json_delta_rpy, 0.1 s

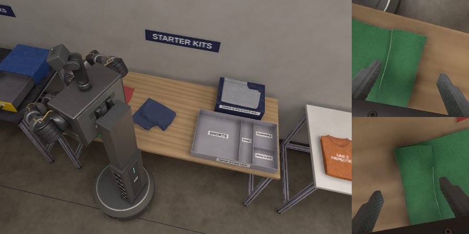R 490 -191 63, 1 -1 -100, -94 -35 -1, 84. L 436 -30 62, 0 0 -100, 94 35 0, 84. Base. Camera -756 520 1681, 27 -52 -81, -85 -52 5

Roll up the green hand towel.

{}
